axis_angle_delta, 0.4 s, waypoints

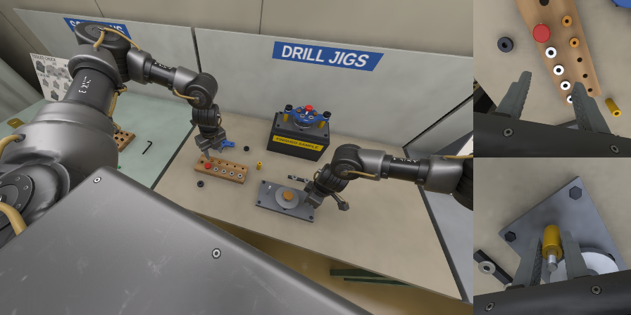R 470 -127 58, 0 1 -100, -98 20 0, 25. L 440 309 170, 0 0 -100, 89 -45 0, 51. Base. Head 27 54. Camera 115 33 710, 52 27 -81, 45 -89 0

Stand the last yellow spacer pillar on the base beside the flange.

right position: 0.0 0.0 0.6; rotation: -0.70 -0.31 0.65 0.7; gripper: 3.6
left position: 0.5 -0.6 -0.2; rotation: -0.86 -0.18 0.48 0.4; gripper: 3.6
base: 0.0 0.0 0.1
head: -0.2 0.0
